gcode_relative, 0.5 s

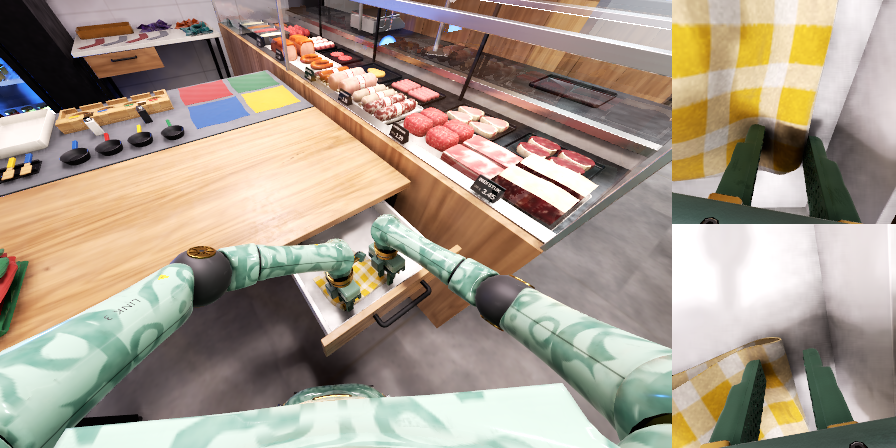R 453 -189 672, -21 -11 -97, -84 -48 24, 30. L 380 -52 672, -21 -12 -97, -84 -49 24, 31. Base. Head -4 52. Camera 148 -5 1351, 62 -4 -78, -7 -100 0

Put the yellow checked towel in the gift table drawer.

T1 G91 G1 X-5.9 Y-3.4 Z39.9 A-1.8 B3.3 C0.0 S30.2
T2 G91 G1 X-5.9 Y-3.7 Z39.8 A-1.6 B3.1 C-0.1 S30.5
